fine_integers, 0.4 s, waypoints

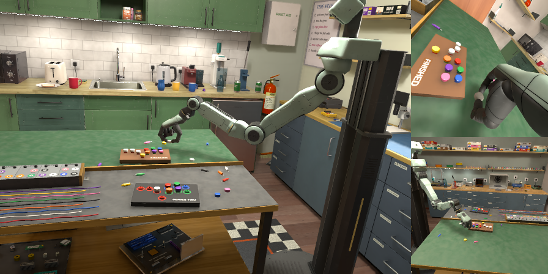R 783 -218 51, 0 -1 -100, 97 -26 0, 9, tips 23 36 129, 24 74 131, 8 54 76, -14 51 67. Base. Camera 613 1391 630, -1 -95 -31, -100 -1 7
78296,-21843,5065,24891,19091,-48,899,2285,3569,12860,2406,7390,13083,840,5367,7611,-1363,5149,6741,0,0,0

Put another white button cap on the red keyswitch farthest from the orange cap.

80024,-7117,5007,22988,21414,-36,0,2301,3792,12689,2486,6883,12889,841,5369,7601,-1360,5109,6763,4,0,0
